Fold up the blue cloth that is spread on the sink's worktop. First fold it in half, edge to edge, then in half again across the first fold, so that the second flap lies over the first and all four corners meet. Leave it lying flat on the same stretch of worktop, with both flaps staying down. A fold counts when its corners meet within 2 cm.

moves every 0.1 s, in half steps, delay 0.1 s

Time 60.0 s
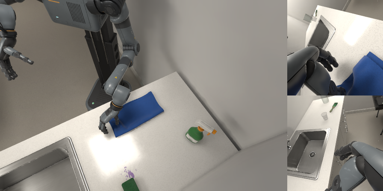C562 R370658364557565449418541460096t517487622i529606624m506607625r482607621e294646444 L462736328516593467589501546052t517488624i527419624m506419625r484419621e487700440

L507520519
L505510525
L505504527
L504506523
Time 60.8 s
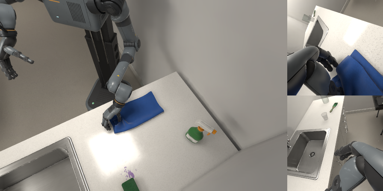C562 R370658365557565449418541460096t517487622i529606624m506607625r482607621e294646444 L463742336516593466589502546052t516487624i527419624m506419625r484419621e487700448

hold
L503504501t501494500i500505500m500505500r500505500
L505504501
L506504503m500505500r500505499
L506504503t501495500i500504500m500505500r501506499
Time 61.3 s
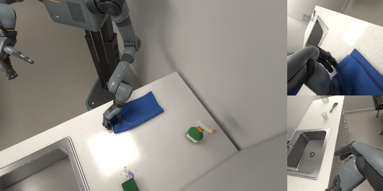C562 R370658365557565449418541460096t517487622i529606624m506607625r482607621e294646444 L464742336516593466589501546044t516483624i526422624m506423625r485423621e488700448

L506504503i500504500m500505500
L506504503t501496500i500504500m500505500r500504500
L506504503t501496500i500504500m500505500r500504500
L506504503t501496500i500504500m500505500r500504500
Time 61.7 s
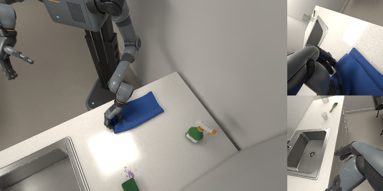C562 R370658365557565449418541460096t517487622i529606624m506607625r482607621e294646444 L465742336516593466589501546035t516479623i526426624m506429625r485429621e488699449

L506504503t501496500i500504500m500505500r500504500
Lt501496500i500504500m500505500r500504500
L504504502t501496500i500504500m500505500r500504500
L506504503t501496500i500504500m500505500r500504500
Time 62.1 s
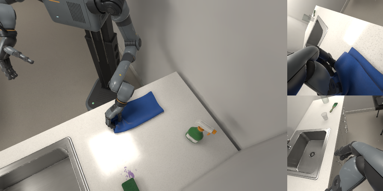C562 R370658365557565449418541460096t517487622i529606624m506607625r482607621e294646444 L466742337516593466589501546026t516475623i526430625m506435625r486434621e489699449

L506504503t501496500i500504500m500506500r500504500
L505504501t501496500i500505500m500506500r500504500
L505504501t501496500i500505500m500506500r500504500
L505504504t501496500i500505500m500506499r500504500
